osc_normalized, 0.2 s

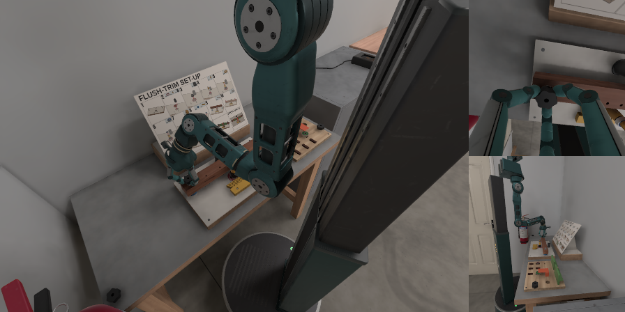R 368 -36 92, -1 0 -100, -78 -62 0, 26, tips 0 -22 151, 18 10 152, -19 11 152. Base. Camera 17 343 709, 27 -63 -72, -94 -35 -5

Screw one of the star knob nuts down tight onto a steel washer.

[-0.012, -0.007, 0.019, 0.002, 0.001, -0.183, 0.83, 0.000, -0.097, 0.044, 0.116, 0.066, 0.072, -0.122, 0.075, 0.075, 0.000, 0.000, 0.000]
